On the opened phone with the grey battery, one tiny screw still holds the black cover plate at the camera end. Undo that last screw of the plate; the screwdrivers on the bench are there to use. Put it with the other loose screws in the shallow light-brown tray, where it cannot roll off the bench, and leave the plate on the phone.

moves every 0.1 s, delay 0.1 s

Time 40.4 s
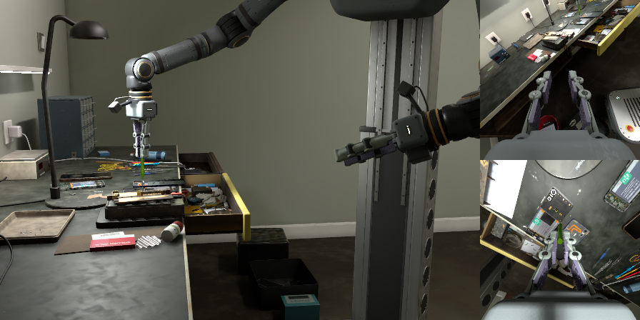C510 R432553585499600500425499566009e497465623 L553537469417537541553531579032e644495511

R501502501500455500500
R500502501500438499500
R500502501500432499500
R500502501500431499500
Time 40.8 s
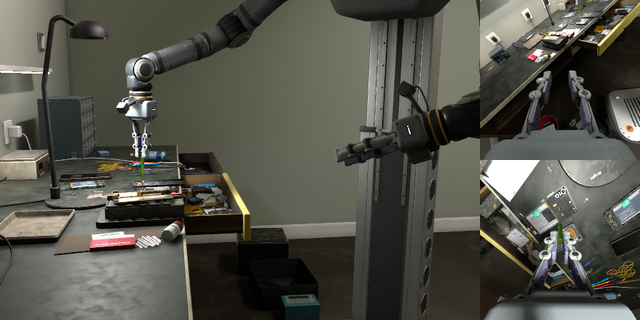C510 R432553585499600501404499530009e497465623 L553537469417537541553531579032e644495511

R500502501500431500500
R500502501500431500500
R499502500500431500500
R499502500500431500500
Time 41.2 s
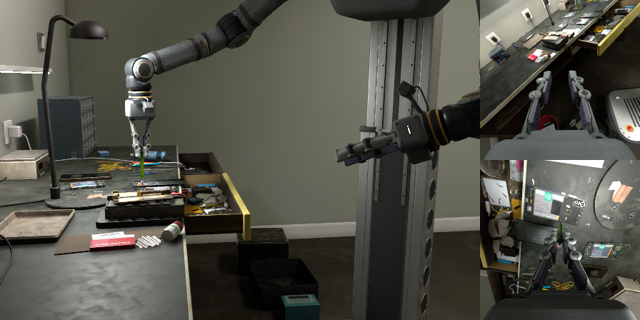C510 R431553585500600500414500449009e497466623 L553537469417537541553531579032e644495511

R500502500500431500500
R500502500500431500500
R500502500500431500500
R500502500500431500500
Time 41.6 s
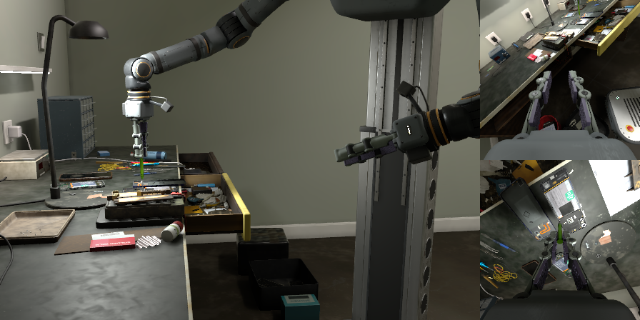C510 R431553585500600500480500402009e496466622 L553537469417537541553531579032e644495511

R501502500500431500500
R501502500500431500500
R501502500500431501500
R502502500500431501500
